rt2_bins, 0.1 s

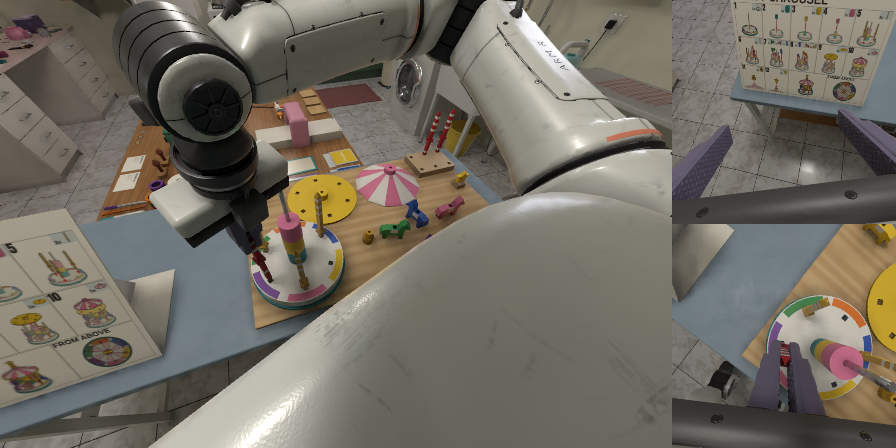R 379 -57 190, 23 5 -97, 19 -98 0, 9. L 234 419 351, 64 0 -76, 0 -100 0, 128. Base. Head -37 52. Camera 130 -46 497, 49 -38 -78, -61 -80 0

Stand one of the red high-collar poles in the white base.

0 128 128 127 128 128 128 255 128 128 128 128 128 128 0 128 128 128 128 128
